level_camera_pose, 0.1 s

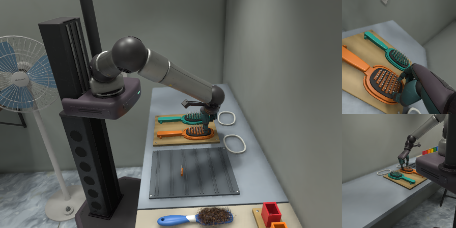R 115 612 937, 0 100 0, -1 0 100, 18, tips 15 25 124, 15 71 125, 6 44 66, -10 41 59, -21 41 53. Base. Camera 647, -3 49 87, 100 6 0
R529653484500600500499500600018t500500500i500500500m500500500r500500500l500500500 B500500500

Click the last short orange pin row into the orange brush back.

R529654484500600500499500600003t500502500i500498500m500500499r500501500l500500499
